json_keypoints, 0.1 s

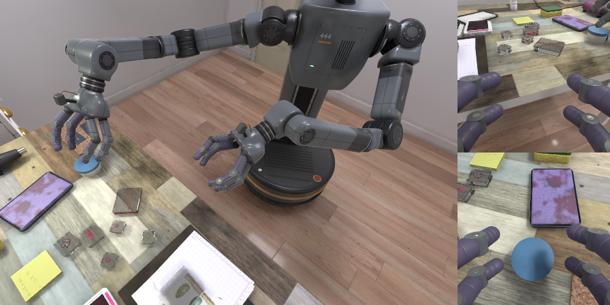R 648 -737 83, 65 -18 -74, -26 -96 0, 80, tips 22 -49 176, 22 49 176, -22 49 176, -22 -49 176. L 636 -360 63, 55 -73 -41, -80 -60 0, 78, tips 22 49 176, 22 -49 176, -22 -49 176, -22 49 176. Camera 1015 -267 609, -64 -7 -77, -15 99 4
{"right": {"points": [570.8, -716.0, 172.2, 661.3, -689.1, 82.9, 635.1, -785.3, 83.0], "thumb": [22.1, -49.5, 175.6], "index": [22.1, 49.4, 175.8], "middle": [-22.1, 49.4, 175.8], "ring": [-22.1, -49.4, 175.8]}, "left": {"points": [570.3, -272.9, 112.0, 596.9, -389.9, 62.7, 675.5, -330.6, 62.7], "thumb": [22.1, 48.8, 176.2], "index": [22.1, -48.9, 176.1], "middle": [-22.1, -48.9, 176.1], "ring": [-22.1, 48.9, 176.1]}}

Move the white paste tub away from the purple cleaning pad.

{"right": {"points": [572.2, -715.6, 164.7, 662.9, -688.5, 75.5, 636.5, -785.1, 75.6], "thumb": [22.1, -49.6, 175.6], "index": [22.1, 49.8, 175.8], "middle": [-22.1, 49.8, 175.8], "ring": [-22.1, -49.8, 175.8]}, "left": {"points": [570.2, -273.0, 112.0, 596.4, -390.2, 62.8, 675.5, -330.6, 62.7], "thumb": [22.1, 48.8, 176.3], "index": [22.1, -49.3, 176.1], "middle": [-22.1, -49.3, 176.1], "ring": [-22.1, 49.3, 176.1]}}
